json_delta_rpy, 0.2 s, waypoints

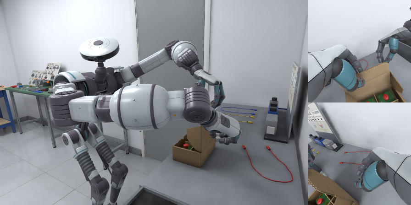R 929 -134 1077, -37 57 -73, 92 35 -20, 10, tips 21 43 154, 30 73 154, 5 74 154. L 850 -3 1159, 9 -22 -97, -100 1 -10, 18, tips 22 -39 153, 30 -77 155, 6 -77 155. Base. Camera 1102 -820 1403, -54 80 -26, 83 55 -5

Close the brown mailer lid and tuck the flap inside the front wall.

{"right": {"position": {"x": 0.2, "y": 0.1, "z": -0.6}, "thumb": {"thumb_x": 0.1, "thumb_y": -0.4, "thumb_z": 0.1}, "index": {"index_x": 0.0, "index_y": 0.2, "index_z": 0.0}, "middle": {"middle_x": 0.0, "middle_y": 0.1, "middle_z": 0.0}}, "left": {"position": {"x": 0.0, "y": 0.0, "z": -10.0}, "rotation": {"roll": -0.1, "pitch": 0.1, "yaw": 0.0}, "grip": 0.09, "thumb": {"thumb_x": 0.0, "thumb_y": -5.0, "thumb_z": 0.0}, "index": {"index_x": 0.0, "index_y": 5.0, "index_z": 0.0}, "middle": {"middle_x": 0.0, "middle_y": 6.0, "middle_z": 0.0}}, "base": {"forward": 0.1, "left": 0.1, "turn_left": 0.0}}
